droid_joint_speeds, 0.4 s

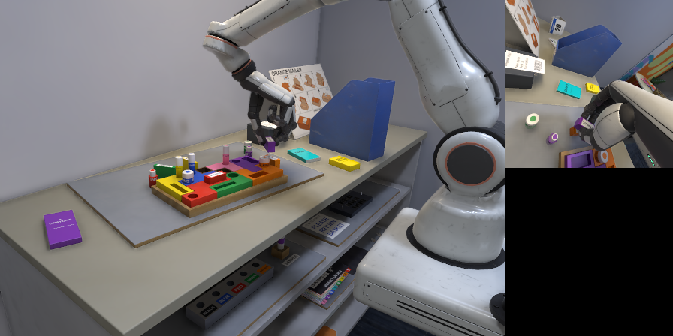R joints 1 27 89 -63 111 101, 566 -126 846, 0 -1 -100, -68 -73 1, 16, tips 22 45 176, 34 82 178, 9 83 178, -15 60 80, -31 60 73. Torso joints 359. Base. Camera 13 748 1158, 53 -76 -36, -81 -58 3

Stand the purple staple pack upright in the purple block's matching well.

[-0.23, -0.15, 0.23, -0.02, -0.37, -0.14, 0.99, 0.000, 0.000, 0.000, 0.000, 0.000, 0.000, 0.000, 0.000, 0.000, 0.000, 0.000, 0.000, 0.000, 0.000, 0.000, 0.000, 0.000, 0.000, 0.000]
